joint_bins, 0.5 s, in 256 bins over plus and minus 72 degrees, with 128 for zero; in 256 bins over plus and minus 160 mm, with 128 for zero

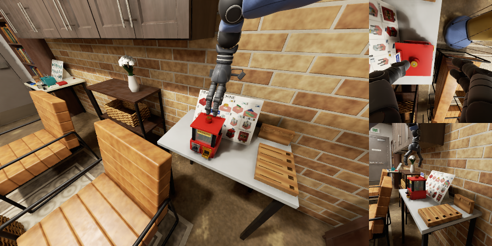R joints 139 28 -120 112 -70 43 14, 635 -125 310, -9 4 -100, -90 42 10, 100, tips 0 -62 177, 15 60 178, -15 61 178. Torso joints 602. Base. Head 4 37. Camera 126 -20 587, 80 7 -60, 7 -100 -2

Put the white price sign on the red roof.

129 129 130 132 128 128 132 168 128 128 128 128 128 128 128 128 128 128 128 128 128 128 128
